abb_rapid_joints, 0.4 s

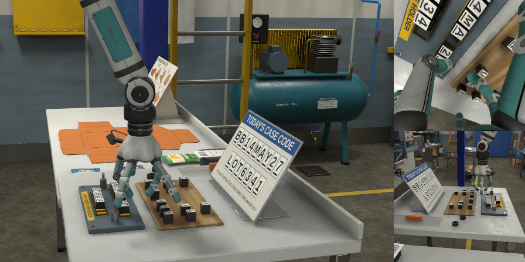R joints 16 50 105 0 25 7, 543 -134 58, 0 0 -100, 92 -39 0, 94, tips 0 -24 147, 111 -36 130, 13 18 146, -69 95 129, -111 -36 130. Torso joints 863. Base. Camera 178 -1453 563, 35 90 -25, 93 -35 2
MoveAbsJ [15.7,49.7,105.4,0.2,24.8,7.0], vmax, fine, tool0;
g_MoveTo 93.7;
Set_thumb [0.0,-24.3,146.6];
Set_index [110.9,-36.0,129.7];
Set_middle [13.2,18.4,146.5];
Set_ring [-69.2,95.2,129.4];
Set_little [-110.9,-36.0,129.7];
Set_torso [862.9];
Set_base [0.0,0.0,0.0];

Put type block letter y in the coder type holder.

MoveAbsJ [21.1,55.3,92.4,0.2,32.3,2.4], vmax, fine, tool0;
g_MoveTo 93.6;
Set_thumb [0.0,-24.2,146.6];
Set_index [112.3,-37.0,129.1];
Set_middle [13.5,18.4,146.5];
Set_ring [-69.1,94.8,129.3];
Set_little [-112.3,-37.0,129.1];
